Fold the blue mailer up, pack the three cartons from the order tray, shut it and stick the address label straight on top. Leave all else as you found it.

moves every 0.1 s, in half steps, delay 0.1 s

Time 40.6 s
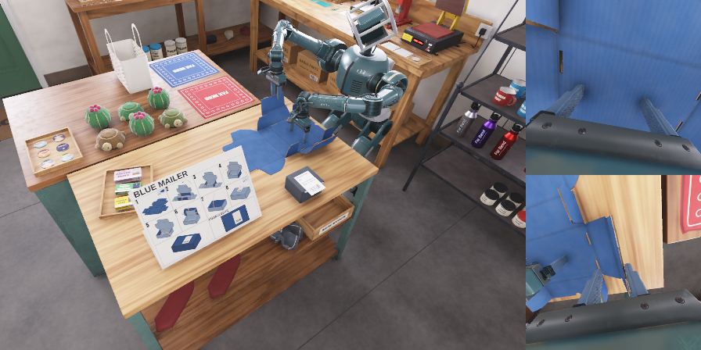C545 R524728622505600493444508583036e531675700 L551759574500600500444501583100e620692547

R603498550e514478549
R609524540e509488532
R607544528e507492509
R600568510502498498500
R584584496
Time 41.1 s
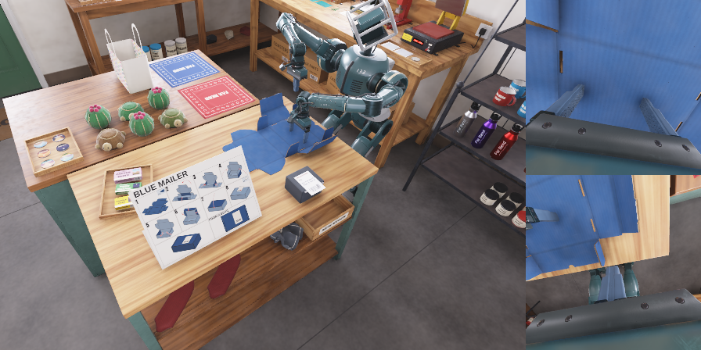C545 R551729633504600494444508582000e535670710 L551759574500600499444501583100e620692547

R552592490502500498500
R519586493
R503554496
R500520498
R498502498
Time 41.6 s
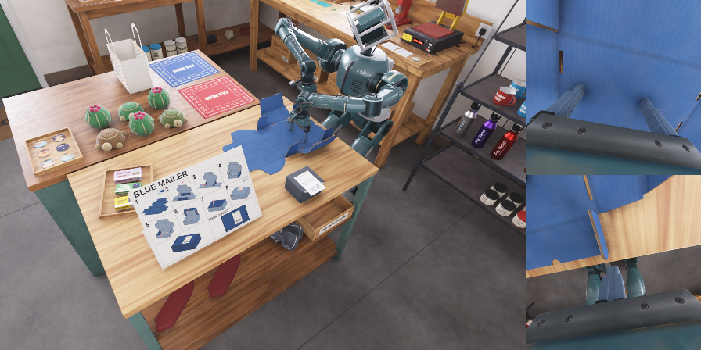C545 R564749632504600495443507582000e532674701 L551759574500600500444501583100e620692547

R498500498
hold
hold
R485498491
R472494483e500498498
R467478478503500496500e503496494
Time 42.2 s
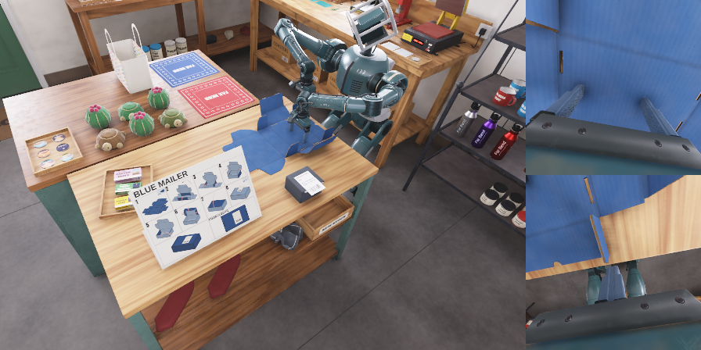C545 R562749630504600495443507582000e532675701 L551759574500600499444501583100e620692547

R466464474505500493500e504496490
R463462467506500491500
R458468463506500491500
R454478458505500493500
R448490457505500493500
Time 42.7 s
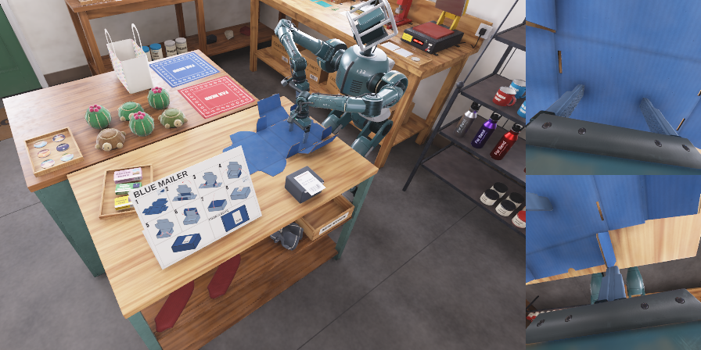C545 R553740623512599500443507582000e532675698 L551759574500600499444501583100e619692547

R448504457505500493500
R446512457505502493500
R448526459507502493500e500522451
R449530463e502520454
R447488463494500509500e507496473
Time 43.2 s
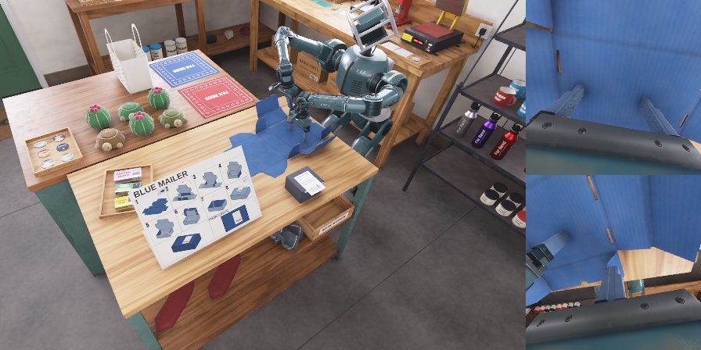C545 R540741613520598505444507583000e531679686 L551759574500600499444501583100e620692547

R440454460486500522500e512478488
R425456449481500527500e512480486
R413486441481500527500e510498475
R407502440481500527500e507508471
R405504438481500527500e507512469
